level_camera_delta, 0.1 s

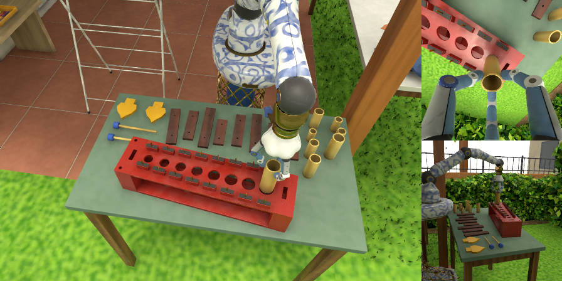R 165 660 424, -1 100 1, 96 1 -28, 36, tips 0 -25 146, 23 14 146, -23 14 146. Base. Camera 901, 0 79 61, 100 0 0

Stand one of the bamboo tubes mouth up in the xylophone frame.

R500508500500500500485t500509497i489494496m512493495
